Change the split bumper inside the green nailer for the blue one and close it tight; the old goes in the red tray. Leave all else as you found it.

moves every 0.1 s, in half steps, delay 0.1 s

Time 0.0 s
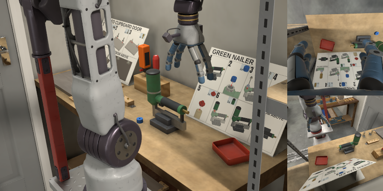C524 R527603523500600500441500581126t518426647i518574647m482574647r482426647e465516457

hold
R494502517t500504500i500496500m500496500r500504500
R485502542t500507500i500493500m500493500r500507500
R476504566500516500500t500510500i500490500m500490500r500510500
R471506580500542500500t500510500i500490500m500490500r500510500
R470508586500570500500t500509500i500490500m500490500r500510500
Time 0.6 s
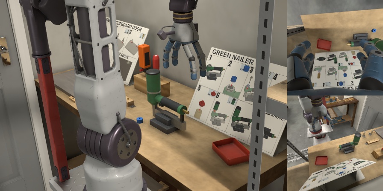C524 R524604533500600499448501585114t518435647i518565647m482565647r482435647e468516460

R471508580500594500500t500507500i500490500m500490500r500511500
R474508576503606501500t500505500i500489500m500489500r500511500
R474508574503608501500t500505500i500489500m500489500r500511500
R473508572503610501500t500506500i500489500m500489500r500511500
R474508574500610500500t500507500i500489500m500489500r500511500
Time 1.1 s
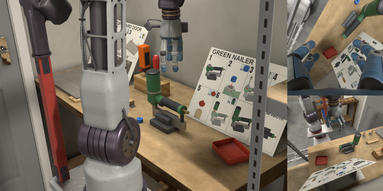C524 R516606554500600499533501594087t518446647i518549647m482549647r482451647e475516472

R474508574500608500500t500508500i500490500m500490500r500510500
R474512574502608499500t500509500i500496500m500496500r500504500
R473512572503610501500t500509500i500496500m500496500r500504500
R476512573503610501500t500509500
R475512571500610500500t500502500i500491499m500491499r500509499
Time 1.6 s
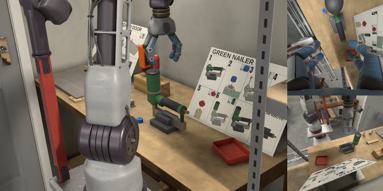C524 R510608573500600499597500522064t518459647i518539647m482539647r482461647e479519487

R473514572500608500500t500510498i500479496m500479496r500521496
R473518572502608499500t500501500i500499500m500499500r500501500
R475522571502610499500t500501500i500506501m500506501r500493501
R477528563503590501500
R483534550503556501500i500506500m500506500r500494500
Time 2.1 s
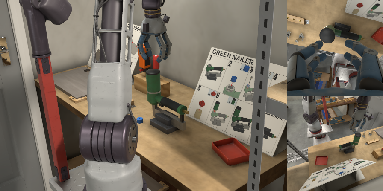C524 R503613592500600499572499431054t518464647i518533647m482533647r482467647e481525503

R488526531500528500500
R497514514
hold
hold
R499502498i500499500m500499500
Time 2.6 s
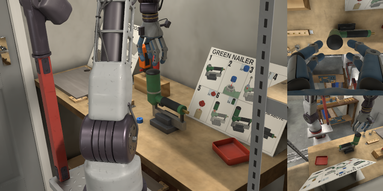C524 R501617598500600499558499419057t518464647i518537646m482537646r482463646e481528511

R500522500r500501500
R500546500t500502500i500498500m500498500r500502500
R500566500t500503500i500496500m500496500r500504500
R500570500t500507499i500490499m500490499r500510499
R500562500t500501500i500499500m500499500r500501500
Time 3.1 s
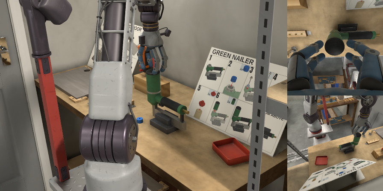C524 R501628598500600499558499419053t518466647i518534647m482534647r482466646e481529513

R500548500t500501500i500499500m500499500r500501500
R500526500i500499500m500499500r500499500
Ri500494500m500494500
Ri500491500m500491500
R500500500i500496500m500496500
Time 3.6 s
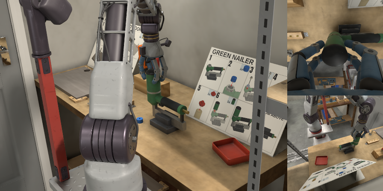C524 R501636598500600499558500419046t518468647i518529646m482529646r482468646e482531516

Rt500505499i500494499m500494499r500506499
Rt500516496i500479493m500480493r500522494
Rt500526492i500465485m500466485r500536487
Rt500528490i500460481m500462481r500538484
R500500500500492500500
R500500500500452500500
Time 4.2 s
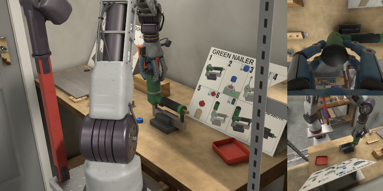C524 R501636598500600499558500419038t519472646i518526646m482525646r482473645e482531516

R500498500500406500500m500463482
R498498501500382500500m500464483
R498498501500378500500
R498498501500378500500
R498498501500378500500t498524491i500463483r500535485
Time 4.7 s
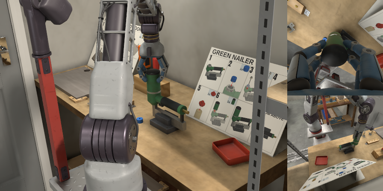C524 R501636598500600500599500484038t520472646i518526646m482524645r482473645e482531516

R497498499500378500500m500466484r500534486
R497498499500378500500t499523491i500464484r500533486
R497498499500378500500
R497498499498378501500t499523492i501465484m501467485r501532487
R497498499498378501500
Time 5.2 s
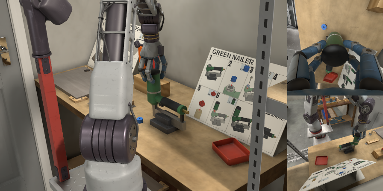C524 R501636598500600500557499582038t520473646i518526646m482524646r482474645e482531516

R498498497500378500500
R498498497500378500500
R498498497500378500500
R498498497500378500500
R500498496500378500500
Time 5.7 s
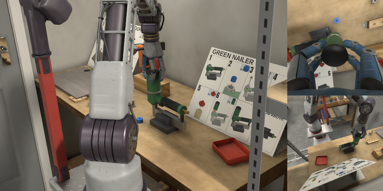C524 R501636599500600501451500587038t519473646i518526646m482524646r482473645e482531516

R501498497499378498500
R501498497499378498500
R501498497500378500500
R502498496500378500500t499517495i501473490m501474491r501525492
R503498498500378500500t500506499i500490498m500491498r500509498
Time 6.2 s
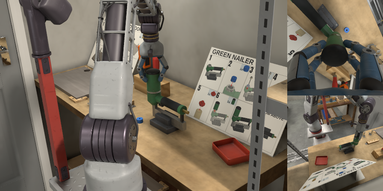C524 R501636598500600500400500494038t519472646i518526646m482524646r482473645e482531516

R503498498499386498500t500499500i500500501m500499500r500500501
R503500498499428498500i500501500m500500499r500499500
R503500498500472500500t500499500m500500499
Ri500500499r500500499
Rt500497500i500501500m500502500r500498500
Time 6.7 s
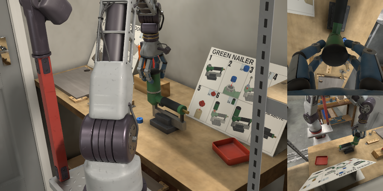C524 R501636598500600500433500426043t520470646i518529647m482527646r482471646e482531516

Rt499494500i500505500m500506500r500495500
R502500499t499494500i500506500m500508500r500494500
Rt499497501m500508501r500494501
R500500500500510500500t499500501i500502500m500503501r500498501
R500500500500550500500t500501500
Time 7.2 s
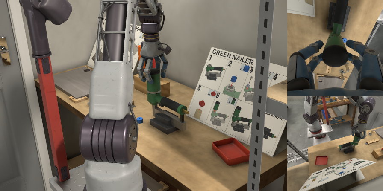C524 R501636598500600500433500426054t519464646i518534646m482535646r482466646e482531516

R500500500500594500500t500501500m500498500r500501500
R500500500500616500500
R500500500500622500500
R500500500500622500500
R500500500500622500500
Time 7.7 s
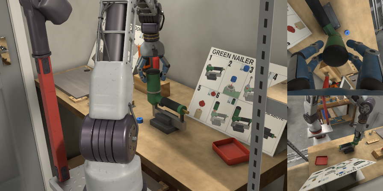C524 R501636598500600500400500497053t519466647i518535646m482535647r482465647e482531516

R500500500500622500500
R500500500500622500500
R500500500500622500500
R500500500501622502500
R500500500501620502500
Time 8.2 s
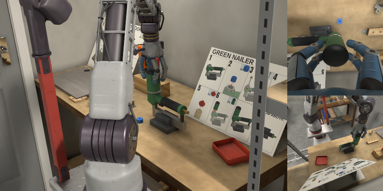C524 R501636598501600500454500589053t519466647i518535646m482535647r482465647e482531516

R500500500500620500500
R500500500498622501500
R500500500500622500500
R500500500500622500500
R500500500500622500500
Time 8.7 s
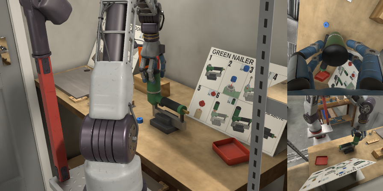C524 R501636598500600500559500581053t519466647i518535646m482535647r482465647e482531516

R500500500500622500500
R500500500500622500500
R500500500500620500500
R500500500500620500500
R500500500500622500500
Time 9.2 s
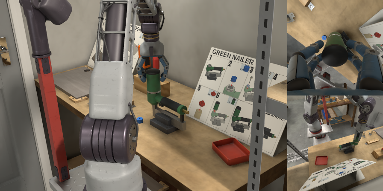C524 R501636598500600500598500482053t519466647i518535646m482535647r482465647e482531516

R500500500500614500500t500502500i500498500m500498500r500502500
R500500500500572500500t500505500i500495500m500495500r500505500
R500500500500528500500t500505500i500492500m500495500r500505500
Rt500505500i500495500m500495500r500505500
Rt500505500i500495500m500495500r500505500
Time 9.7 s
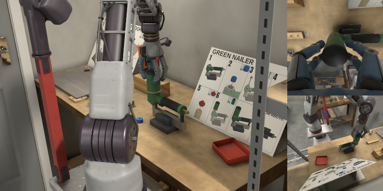C524 R501636598500600500558500419046t519469647i518531647m482531647r482469647e482531516

Rt500502500i500496500m500495500r500506500
Rt500510497i500485496m500486496r500515496
R500500500500492500500t500520492i500471489m500472489r500529489
R500500500500450500500t500525490i500466485m500467485r500535485
R500498500500406500500t500522492i500469487m500470488r500532487
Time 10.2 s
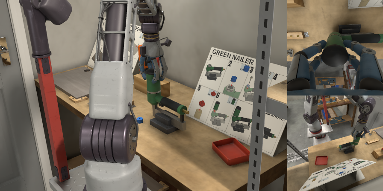C524 R501636598500600500560500420037t519473646i518527646m482526646r482473647e482531516

R500498500500384500500t499520493i500470488m500471489r500530488
R500498500502378499500i500471489m500472489
R500498500502378499500t499519493m500473490r500529489
R500498500500378500500
R500498500500378500500
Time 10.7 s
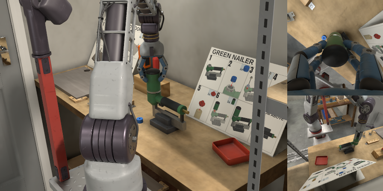C524 R501636598500600500600500507036t519474646i518526646m482526646r482473646e482531516

R502498499500378500500
R502498499500378500500
R500498500500378500500
R500498500500378500500
R500498500500378500500
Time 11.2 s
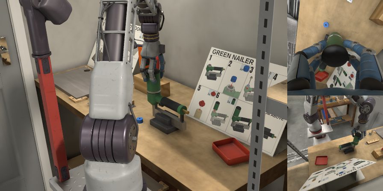C524 R501636598500600500538500593036t519474646i518526646m482526646r482473646e482531516

R502498499500378500500
R502498499500378500500
R502498499500378500500
R502498499500378500500t499519494i500472490r500528490
R502498499500380500500
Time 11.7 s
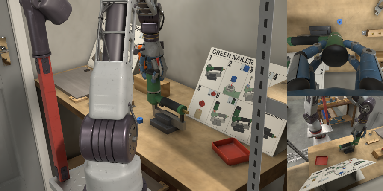C524 R501636598500600500433500574036t519474646i518526646m482526646r482473646e482531516

R502498499500380500500i500472489
R500498500500378500500t500518494m500473490r500527490
R500498500500378500500t500514496i500479493m500480494r500521493
R502498499502378499500t500505499i500493499m500493499r500507499
R502498499502386499500t499500500i500500501m500501500r500500501
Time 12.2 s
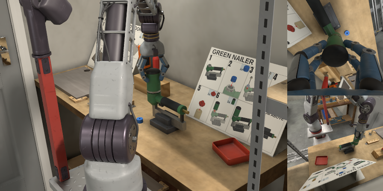C524 R501636598500600500404500473037t519474646i518527646m482526646r482473646e482531516

R502498499500428500500t500499500i500501500r500499500
R500500500500472500500
R500500500500494500500t500499499i500500499m500500499r500500499
Rt500497500i500502500m500502500r500498500
Rt499493500i500506500m500506500r500494500
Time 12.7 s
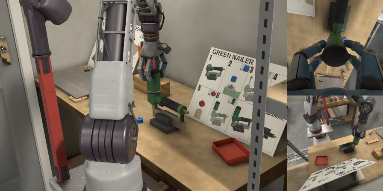C524 R501636598500600500433500426041t519472646i518529647m482529646r482471647e482531516

Ri500506500m500507500r500493500
Ri500504500m500505500r500496500
R500500500500508500500t500499500m500502500
R500500500500550500500
R500500500500594500500
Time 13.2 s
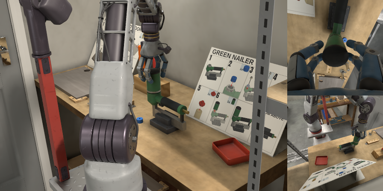C524 R501635598500600500431500427053t518465646i518535646m482535646r482465647e482531516

R500500500500616500500
R500500500500622500500
R500500500500622500500
R500500500500622500500
R500500500500622500500
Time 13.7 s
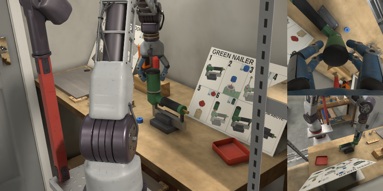C524 R501635598500600500402500519053t518465646i518535646m482535646r482465647e482531516

R500500500501622502500
R500500500501622502500
R500500500498622501500
R500500500498620501500
R500500500500620500500
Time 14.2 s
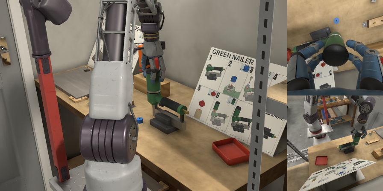C524 R501635598500600500474500597053t518465646i518535646m482535646r482465647e482531516

R500500500500622500500
R500500500500622500500
R500500500500622500500
R500500500500622500500
R500502500500622500500
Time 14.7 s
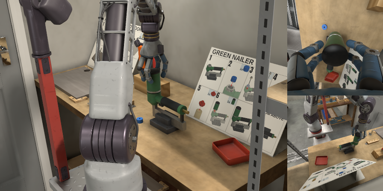C524 R501635598500600500576500566053t518465646i518535646m482535646r482465647e482531516

R500500500500622500500
R500500500500620500500
R500500500500620500500
R500500500500622500500
R500500500500614500500t500501500i500498500m500499500r500502500
